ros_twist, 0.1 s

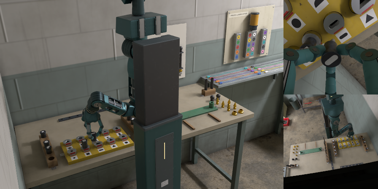R 134 255 114, -3 1 -100, -96 -26 3, 23, tips 0 -19 151, 17 10 152, -18 10 152. Base. Camera -1204 762 990, 77 -48 -42, -54 -84 -3

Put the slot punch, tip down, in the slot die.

twist: {linear: {x: 0.062, y: -0.084, z: -0.060}, angular: {x: 0.02, y: -0.05, z: -0.35}}
gripper: {position: 0.008}
thumb: {thumb_x: 0.000, thumb_y: 0.000, thumb_z: 0.000}
index: {index_x: 0.000, index_y: 0.000, index_z: 0.000}
middle: {middle_x: 0.000, middle_y: 0.000, middle_z: 0.000}
cmd_vel: {linear: {x: 0.000, y: 0.000}, angular: {z: 0.00}}
